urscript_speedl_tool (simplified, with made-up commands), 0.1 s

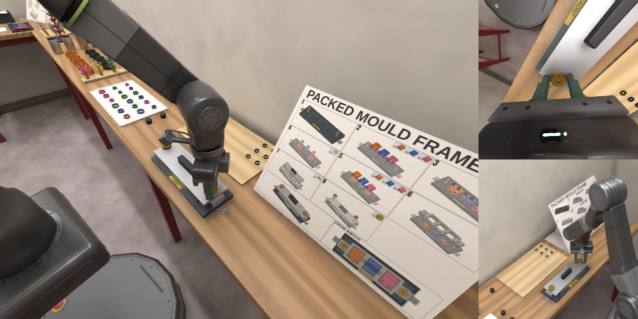R -60 426 336, 0 100 0, 10 0 100, 36. Camera 482, 1 69 72, 100 -2 0

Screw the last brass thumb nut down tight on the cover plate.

speedl(in_tool([0.001, 0.004, -0.003, 0.01, 0.01, -0.06]), a=5)
rq_move(255)
